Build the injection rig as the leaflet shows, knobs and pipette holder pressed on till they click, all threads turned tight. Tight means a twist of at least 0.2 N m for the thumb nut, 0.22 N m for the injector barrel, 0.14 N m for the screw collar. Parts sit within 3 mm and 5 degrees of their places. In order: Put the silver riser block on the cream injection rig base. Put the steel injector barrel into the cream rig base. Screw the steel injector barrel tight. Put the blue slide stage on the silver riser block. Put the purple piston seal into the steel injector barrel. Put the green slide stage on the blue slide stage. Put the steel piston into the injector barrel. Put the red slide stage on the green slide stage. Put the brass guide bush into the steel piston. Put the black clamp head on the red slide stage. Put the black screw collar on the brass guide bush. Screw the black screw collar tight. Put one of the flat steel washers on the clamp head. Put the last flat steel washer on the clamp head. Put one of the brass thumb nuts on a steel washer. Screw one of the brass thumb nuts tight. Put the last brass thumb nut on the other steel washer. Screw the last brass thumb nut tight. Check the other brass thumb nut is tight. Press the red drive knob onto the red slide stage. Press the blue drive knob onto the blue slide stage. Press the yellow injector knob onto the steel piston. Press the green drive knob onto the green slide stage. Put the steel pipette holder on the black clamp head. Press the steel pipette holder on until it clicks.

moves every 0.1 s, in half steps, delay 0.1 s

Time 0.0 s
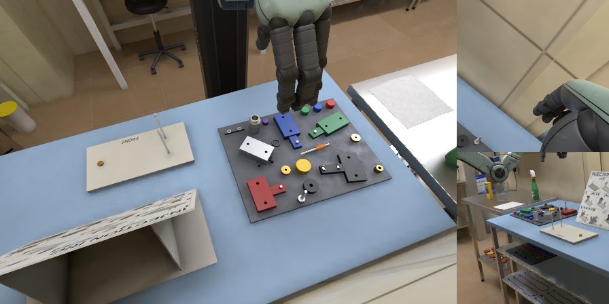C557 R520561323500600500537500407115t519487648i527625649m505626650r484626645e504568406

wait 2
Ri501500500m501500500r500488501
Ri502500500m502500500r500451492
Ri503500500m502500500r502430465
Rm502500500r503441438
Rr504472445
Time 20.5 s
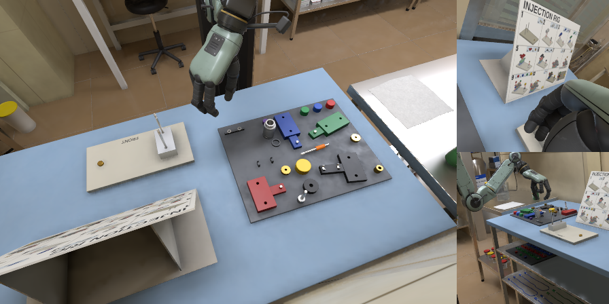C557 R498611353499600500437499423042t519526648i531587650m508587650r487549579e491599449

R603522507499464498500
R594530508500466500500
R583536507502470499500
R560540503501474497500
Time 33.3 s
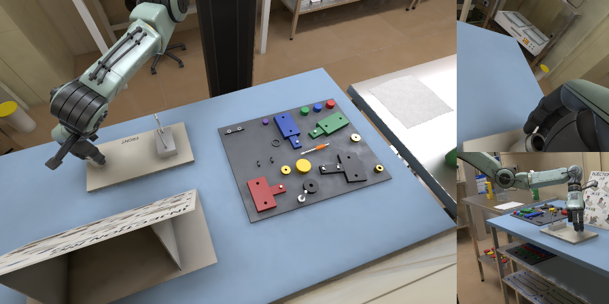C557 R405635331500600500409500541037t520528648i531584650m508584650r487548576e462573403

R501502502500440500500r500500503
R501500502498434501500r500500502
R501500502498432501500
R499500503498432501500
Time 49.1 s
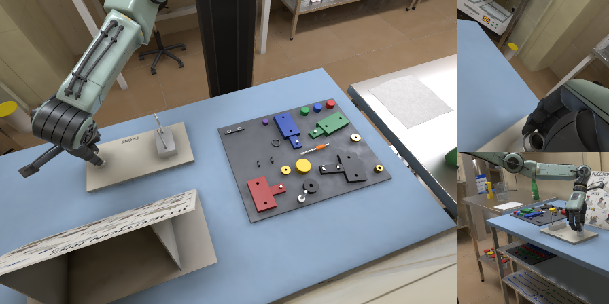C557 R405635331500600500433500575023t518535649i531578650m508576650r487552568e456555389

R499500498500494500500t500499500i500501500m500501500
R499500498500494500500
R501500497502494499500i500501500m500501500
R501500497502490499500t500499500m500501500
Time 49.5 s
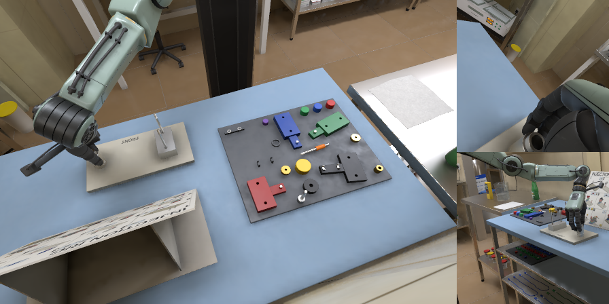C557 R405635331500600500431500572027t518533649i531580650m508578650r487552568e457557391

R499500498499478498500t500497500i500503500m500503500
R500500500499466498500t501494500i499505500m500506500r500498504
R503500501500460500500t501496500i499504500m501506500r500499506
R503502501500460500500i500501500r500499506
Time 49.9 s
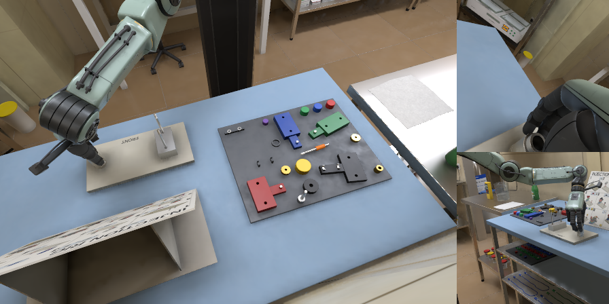C557 R405635331501600500418501558035t518529649i531584650m508583650r487551570e460568399

R501502502500460500500t501500500m500501500r500499506
R498500501501452502500i500499500m500499500r500498505
R499502503500440500500r500498505
R501502502498432501500m500499500
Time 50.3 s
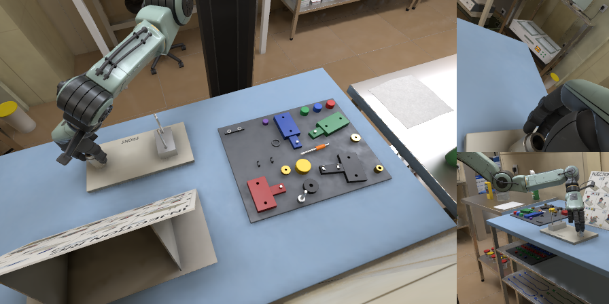C557 R405635331500600501403500525037t519528649i531584650m508585650r487549578e463580410

R501500502498430501500
R499500503498432501500
R498502501498432501500
R500502500499434498500
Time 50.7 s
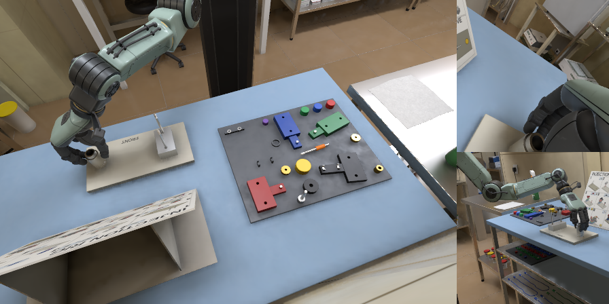C557 R405635331500600501404500472036t519528649i531584650m508584650r487548580e465589424

R500500500499436498500
R498500501497438499500
R498500501497440499500
R499502503499440498500
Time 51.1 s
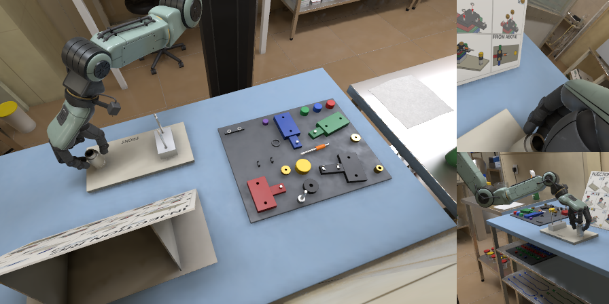C557 R405635331499600501429500429036t519528649i531584650m508584650r487548580e463591431

R498500501499440498500
R499500498499440498500
R499500498499440498500
R498502501498440496500
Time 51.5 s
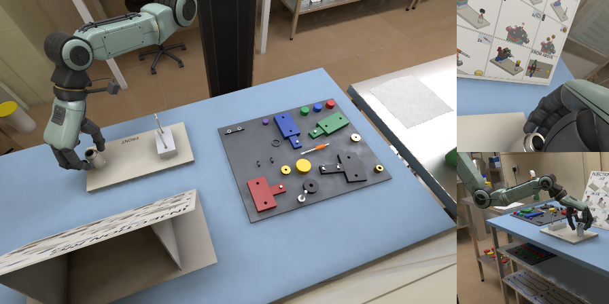C557 R405635331499600501469500405036t519528649i531584650m508584650r487548580e457590431

R498500501498438496500
R497500499499436498500
R499500498499434498500
R500500500501432497500
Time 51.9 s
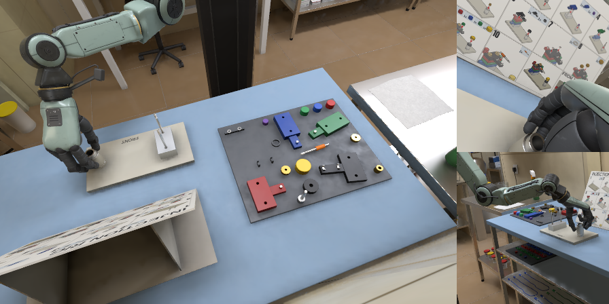C557 R404635331499600500517500402036t519528649i531584650m508584650r487548580e447584426

R498498501501432497500
R499498498501442497500
R500498500501454497500
R500498500501458497500
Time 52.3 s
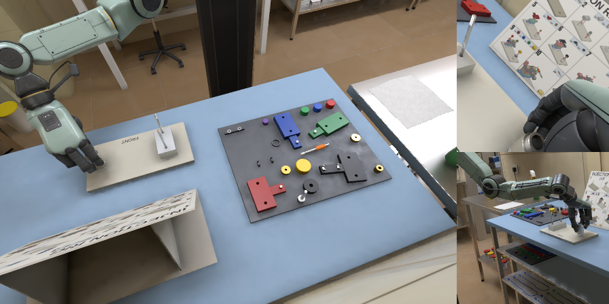C557 R404635331499600499561500420036t519528649i531584650m508584650r487548580e437573416

R500498500502458499500
R500498500502462499500
R500500500500478500500
R500498500500494500500
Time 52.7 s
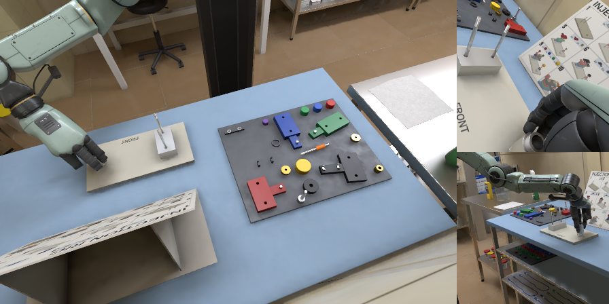C557 R404635331500600500581500442036t519528649i531584650m508584650r487548580e431561409

hold
hold
Rt500502500i500497500m500498500
Rt500505500i500494500m500495500
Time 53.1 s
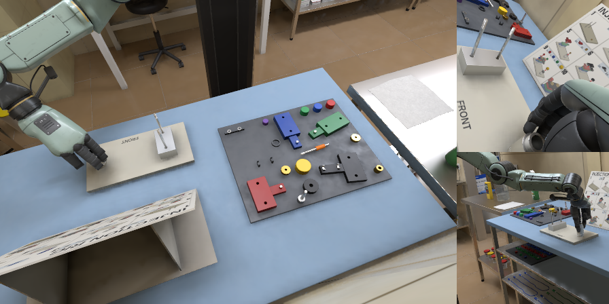C557 R404635331500600500582500442036t519528649i531584650m508584650r487548580e431561409

Ri500494500m500495500
Rt500505500i500494500m500495500
Rt500505500i500499499m500495500
Rt500501500i500497499m500499500
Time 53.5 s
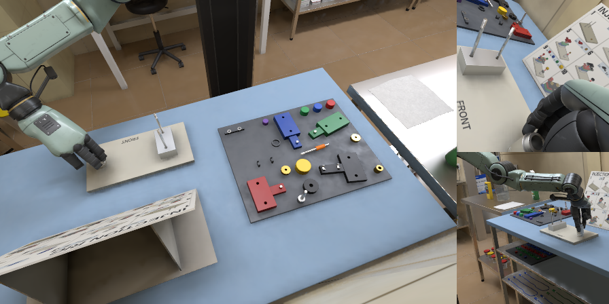C557 R404635331500600500582500442027t519533649i531579651m508579650r487548580e431561409

Rt501507498i499494498m500497498r500500499
Rt502512496i499491498m500495497r500500496
R500500500500504500500t502513496m500494497
R500500500500520500500t501512497r500500496
R501500502500534500500r500500497
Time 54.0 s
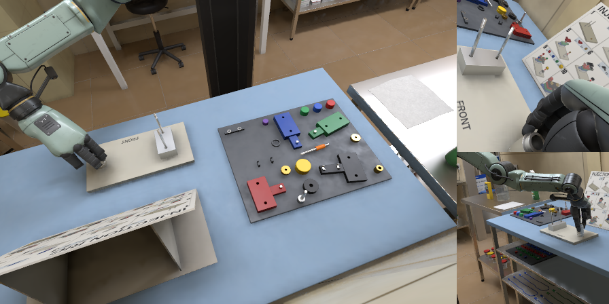C557 R404635331500600500580500439024t519534648i532578650m508577649r487548576e432564411

R501498502500540500500i498492498r500500497
R500500500500542500500t503514497i498491498m500494499r500500497
R500500500500550500500t504517496i498490498m499493498r500501497
R501500502500560500500i498490497r500501497
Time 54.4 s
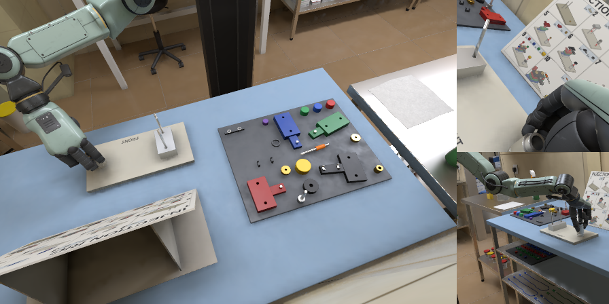C557 R404635331500600500556500417024t519534648i531578650m508577649r487548572e440576419

R503500501500568500500t503518495r500501497
R503500501500568500500i498489497r500501497
R502500499499566503500
R502500499501564502500
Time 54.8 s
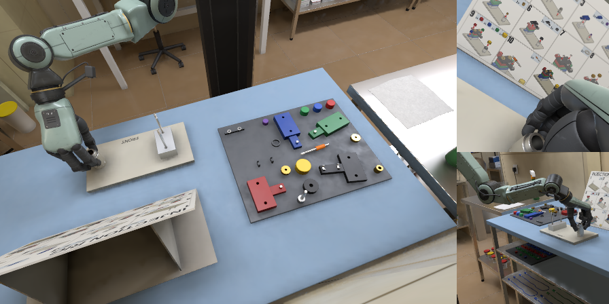C557 R404635331501600500508500400023t519535648i531577650m507577649r487550568e451587429

R502500499501562502500r500502499
R502500499501560502500
R502500499501560502500
R502500499501560502500
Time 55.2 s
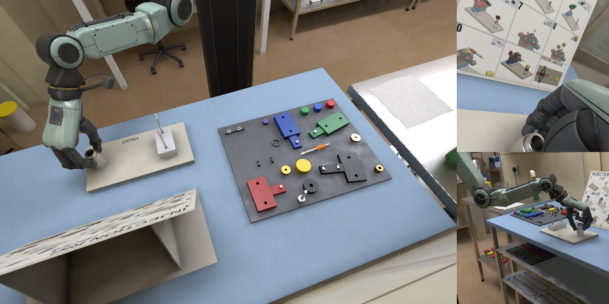C557 R404635331500600500461500408023t518534648i531577650m507577649r487552567e459591432

R502500499501560502500
R502500499502560499500
R502500499502560499500
R502500499503562501500
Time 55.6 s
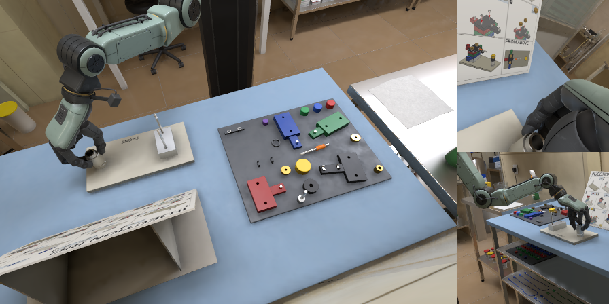C557 R404635331501600499424500436023t519535648i531577650m507577649r487552567e464591430

R504500498503562501500
R503500497503564501500
R501502497503568501500
R501500497504570498500
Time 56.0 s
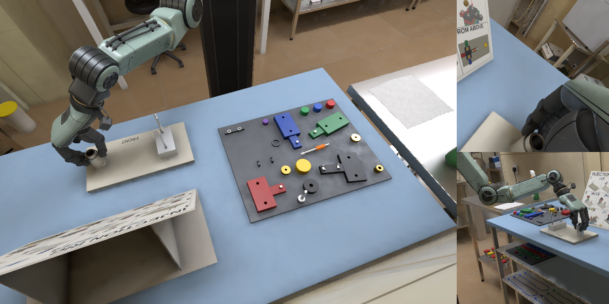C557 R405635331500600499402500480023t518535648i531577650m507577649r487552567e465587420

R501500497504570498500
R501500497504568498500
R501500497502564499500
R501500497502552499500
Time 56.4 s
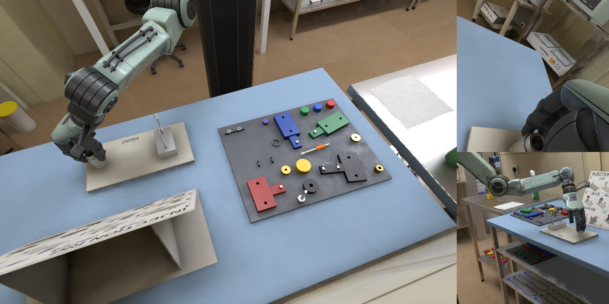C557 R405635331500600499405500532023t518535648i531577650m507577649r487552567e462576406

R501500497504540498500
R501500497504532498500
R501500497502530499500t505517496
R501500497501530497500
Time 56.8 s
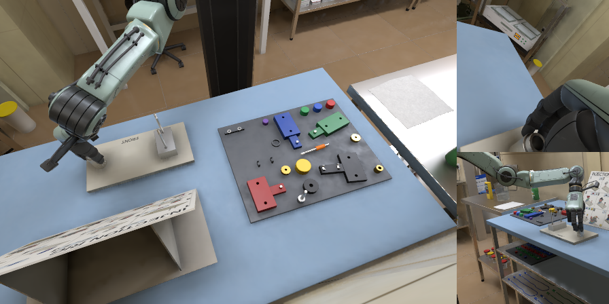C557 R405635331499600500420500559023t518535648i531577650m507577649r487552567e459565396

R501500497501528497500
R501500497501524497500
R502500499501514497500
hold
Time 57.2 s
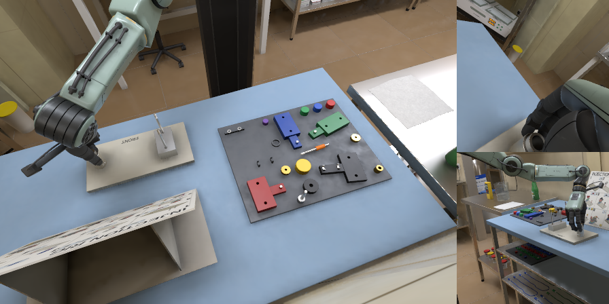C557 R404635331500600500433500574023t518535649i531577650m507577649r487552567e456555389

hold
R502500499502496499500t503510497i498493498m500496498
Rt500502500i500499500m500499500
R502500499499496498500t500499500i500501500m500501500
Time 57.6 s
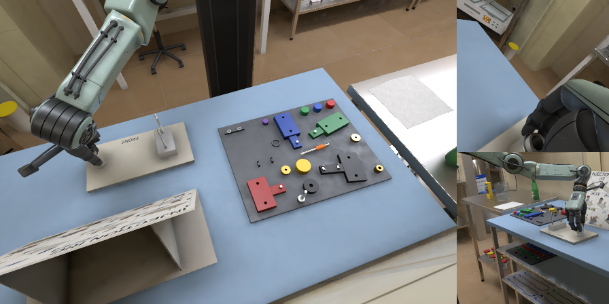C557 R405635331500600500433500574024t518534648i531578650m507577649r487552567e456555389

R502500499499494498500
R502502499502494499500t500499500i500500499m500501500
R500502500502490499500i500501500m500501500
R499502498500478500500t500496500i500504500m500504500
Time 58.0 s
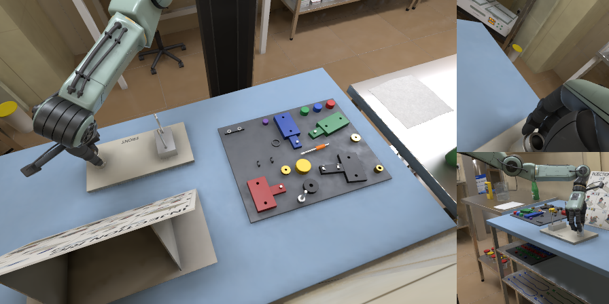C557 R405635331500600500430500571027t518533649i532580650m507579650r487552567e457558391

R500500500500466500500t500495500i499506500m501506500r500498505
R503500501500462500500t501496500i499504500m501506500r500498506
R501500502498460501500t501499500i499501500m501503500r500499506
R501502502498460501500m500499500r500499507
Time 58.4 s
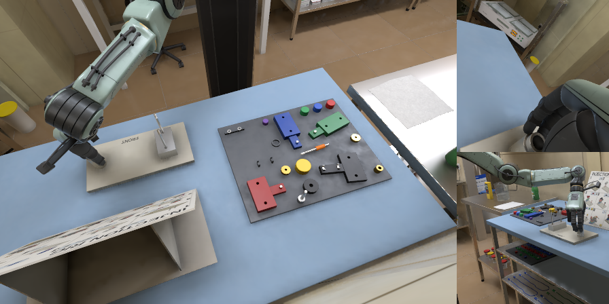C557 R405635331500600500414500551038t519528649i531585650m508585650r487550572e461571401

R501502502500452500500m500498500r500499506
R500500500500440500500r500498505
R499500503500432500500
R501500502498430501500
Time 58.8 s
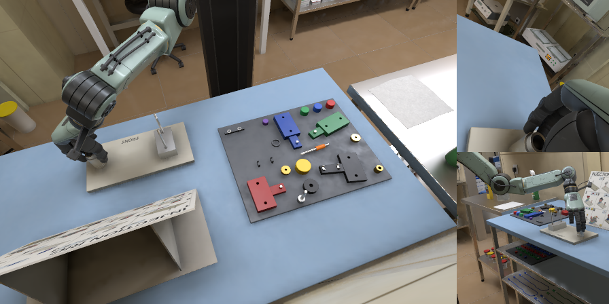C557 R405635331501600501401501512036t519529649i530584650m508584650r487548579e464583414

R499500503498432501500
R499502503498432501500
R500502500497434499500
R500500500497438499500
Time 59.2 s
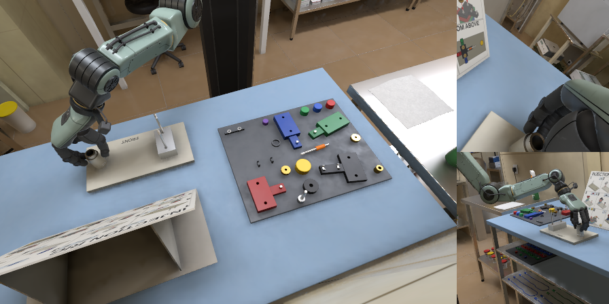C557 R405635331500600501409500459036t519529649i530584650m508584650r487548579e465590427

R498500501497440499500
R498502501499440498500
R498502501499440498500
R497500499497440499500
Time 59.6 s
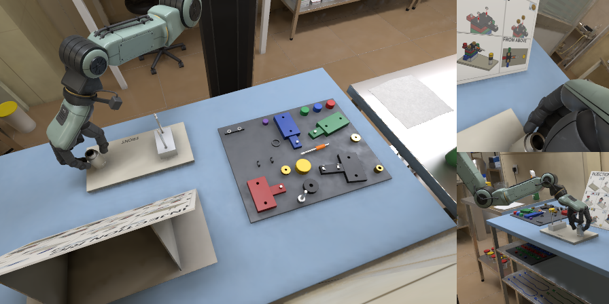C557 R405635331500600501438500422036t519529649i530584650m508584650r487548579e462591432

R497500499499440498500
R500500500499438498500
R500500500499438498500
R497500499499438498500
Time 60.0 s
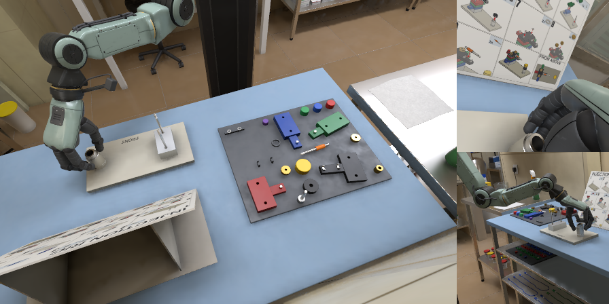C557 R405635331499600500481500402036t519529649i530584650m508584650r487548579e455589431

R497500499499438498500
R500500500501434497500
R499498498501430497500
R497498499500432496500
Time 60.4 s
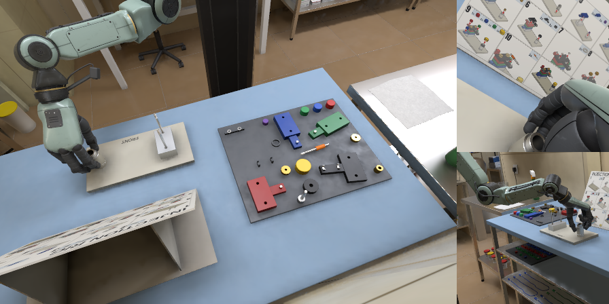C557 R404636331498600500531500405036t519529649i530584650m508584650r487548579e444581423

R498500501500444496500
R500498500501454497500
R500498500502458499500
R500498500502458499500
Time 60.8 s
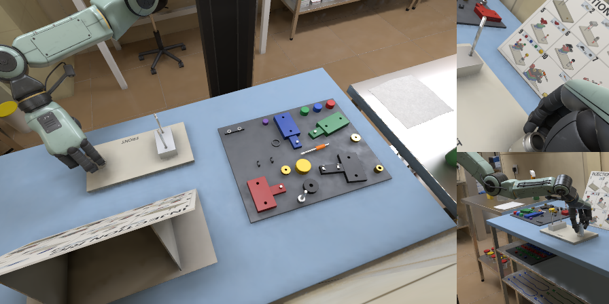C557 R404636331500600499567500426036t519529649i530584650m508584650r487548579e435569414

R500498500500462500500
R500498500500478500500
hold
hold
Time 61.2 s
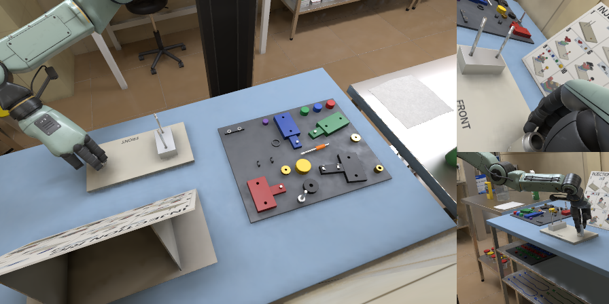C557 R404636331500600500582500442036t519529649i530584650m508584650r487548579e431561409

hold
hold
Rt501502500i500496500m500498500
Rt501505500i500493500m500495500
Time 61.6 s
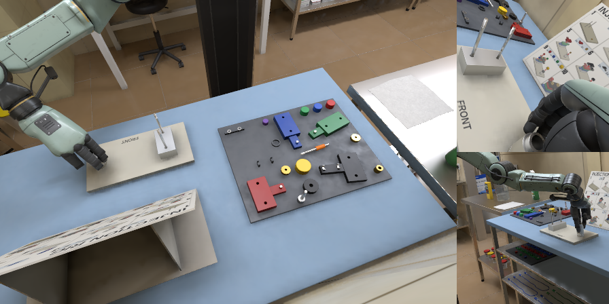C557 R404635331500600500582500442035t519529649i530583650m508583650r487548579e431561409

Rt500505500i500493500
Rt500505500i500493499m500495500
Rt500499500i500498499m500495500
Rt500505499i500496499m500498499
Rt501512497i499493498m500496498r500501497
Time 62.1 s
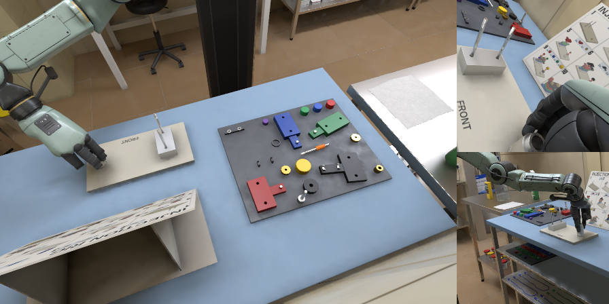C557 R404635331500600500582500442027t519532649i531578650m508578650r487548579e431561409

Rt502519495i499490498m500494497r500500496
R500500500500504500500t501513497i499493498m500495498
R500500500500520500500r500500497
R500498500500534500500r500500497
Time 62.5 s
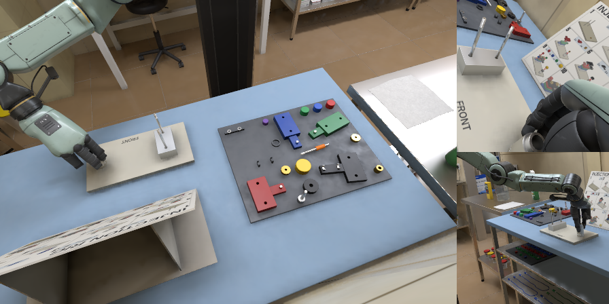C557 R404636331500600500577500437025t519534649i531577650m508578650r487548575e433564411

R500498500500540500500t502513497i499493498r500500497
R500500500500542500500i498492498m500494498r500501497
R500500500500548500500t502515496r500501497
R500500500500560500500t502516496i498491498m499493498r500501497
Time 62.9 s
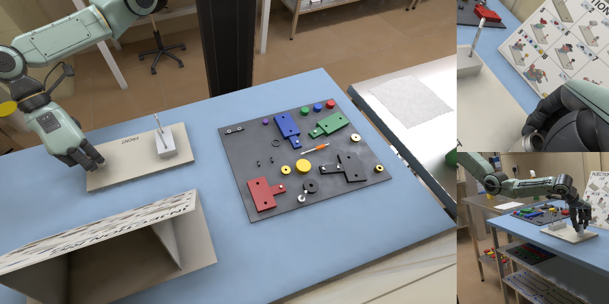C557 R404636331500600501552500415025t519534649i531577650m508578650r487549571e440576419

R501500502498568501500t503517495i499490497m499492497r500501497
R503500501498568501500
R502500499501566502500r500501498
R502500499501564502500i498491497r500502499
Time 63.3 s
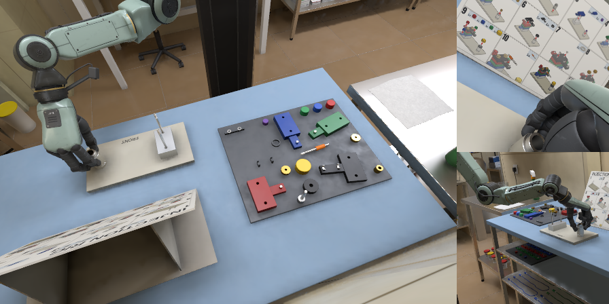C557 R404636331500600500502500400024t519534648i532576650m508578650r487550568e451587429

R502500499500562500500
R502500499500560500500
R502500499501560502500
R502500499501560502500
